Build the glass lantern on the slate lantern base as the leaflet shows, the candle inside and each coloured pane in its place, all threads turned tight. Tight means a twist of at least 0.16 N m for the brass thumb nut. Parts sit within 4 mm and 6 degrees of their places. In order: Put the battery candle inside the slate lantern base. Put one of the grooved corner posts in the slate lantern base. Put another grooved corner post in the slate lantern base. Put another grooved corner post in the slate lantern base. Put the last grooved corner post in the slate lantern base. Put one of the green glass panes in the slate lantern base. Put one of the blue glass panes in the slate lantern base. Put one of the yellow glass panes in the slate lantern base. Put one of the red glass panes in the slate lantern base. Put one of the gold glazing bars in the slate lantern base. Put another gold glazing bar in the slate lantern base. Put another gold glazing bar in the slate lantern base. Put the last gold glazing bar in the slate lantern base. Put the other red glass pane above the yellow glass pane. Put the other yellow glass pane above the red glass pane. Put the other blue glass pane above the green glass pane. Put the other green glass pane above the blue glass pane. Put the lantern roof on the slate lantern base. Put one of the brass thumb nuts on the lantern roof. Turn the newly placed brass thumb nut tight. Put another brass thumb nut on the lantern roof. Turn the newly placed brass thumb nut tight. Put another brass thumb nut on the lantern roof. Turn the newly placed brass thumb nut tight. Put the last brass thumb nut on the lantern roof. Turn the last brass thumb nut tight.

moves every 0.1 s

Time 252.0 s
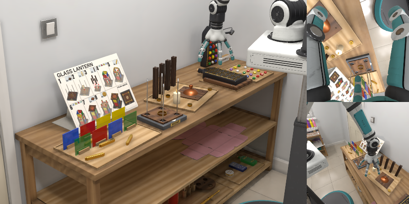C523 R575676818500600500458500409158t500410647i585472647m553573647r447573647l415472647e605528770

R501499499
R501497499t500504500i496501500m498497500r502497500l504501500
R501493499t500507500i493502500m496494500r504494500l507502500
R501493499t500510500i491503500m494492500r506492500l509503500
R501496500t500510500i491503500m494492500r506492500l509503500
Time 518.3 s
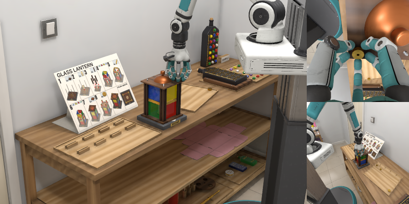C523 R528688776500600500497500600031t500476646i523493647m514519646r486519646l476490647e562533751

R501499500500446500500
R500500501500446500500l501504499
R500500502500447500500l502506499
R499500502500447501500
R500500501499447500500l500505500
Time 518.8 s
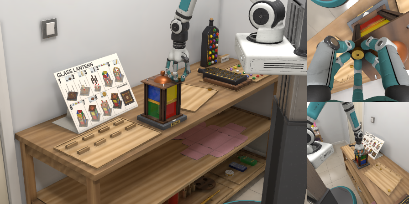C523 R527688776500600500414500552031t500476646i522493647m514519646r486519646l478492646e562533752

R501499500500447500500
R501499500500446500500l499500500
R502499499500446500500
R501500499500447500500
R501499500500447500500
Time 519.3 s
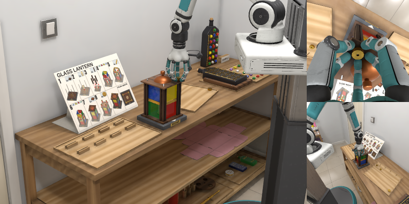C523 R527688776500600500410500456031t500476646i522493647m514519646r486519646l477493646e562533752

R501499500500447500500
R501499500500447500500
R501500500500447500500
R501499500500447500500
R502499500500447500500
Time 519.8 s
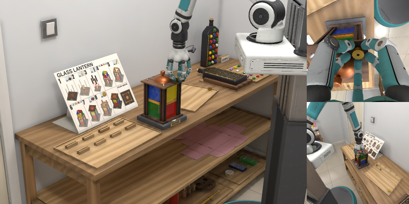C523 R527688776501600500488500401031t500476646i522493647m514519646r486519646l477493646e562533752

R502499500500447500500i499500500
R501500500500447500500t500503500i496501500m498497500r502497500l504501500
R501499499499447500500t500504500i495501500
R501499499499461500500i495501500m497497500r502496500l504501500
R501499500500482501500t500504500i495501500m497496500r503496500l505502500
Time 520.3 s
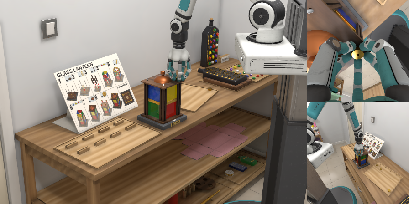C523 R527688776501600500566499425024t500480646i518494647m512516646r488516646l481494647e562533752

Rt500504500i499500499
Rt500501500i498500499m500499500r501500500l501500500
Rt500503498i492502496m497495497r504495497l506502496
R501500500500514500500t500506496i487504494m494492494r506491494l511503494
R501500500500535500500l510503494
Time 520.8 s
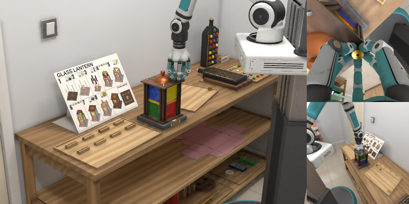C523 R527688776500600500555500417019t500482646i517495646m511514646r490514646l482495646e562533752

R501499500500549500500i489503494
R501499500500553500500t500506497i488504494m493492495r506491494l511503494
R501499500500553500500t500507496i486505492m492491494r507489493l514503493
R501499500500553500500t500508496m491490493r508489492l514503492
R501499500500553500500
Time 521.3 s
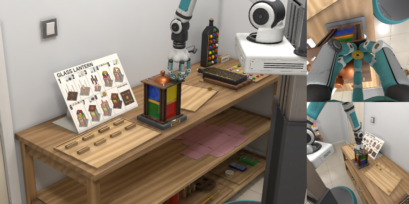C523 R527688776500600500461500408018t500483645i516495646m510514646r490514646l483495646e562533752

R501499500500554500500
R501499500500554500500
R501499500500553500500
R501498500500553500500
R501498500500553500500
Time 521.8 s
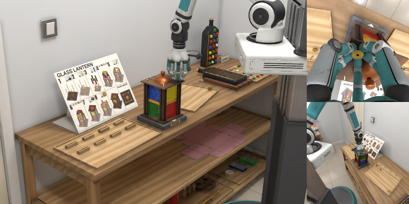C523 R527688776500600500401500483018t500483645i517495646m510514646r490514646l483495646e562533752

R501499500500553500500
R501499500500553500500
R501498500500553500500
R501498500500553500500
R501499500501553500500
